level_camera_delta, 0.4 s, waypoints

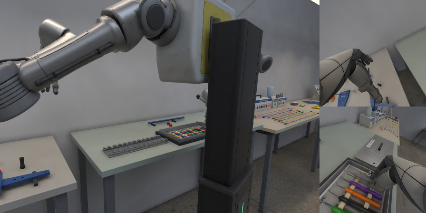R 332 351 1289, -24 96 15, 79 11 60, 0, tips 17 40 135, 17 62 136, 7 48 71, -10 45 64. L -437 86 788, 0 100 0, 77 0 -64, 104, tips 9 10 133, 25 -112 135, 6 -113 135, -11 -113 131. Base. Camera 1261, 0 18 98, 100 -2 0

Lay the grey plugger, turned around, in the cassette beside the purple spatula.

R502522500500502500500t500506498i501494498m500500501r500500500 L499501500 B500500500
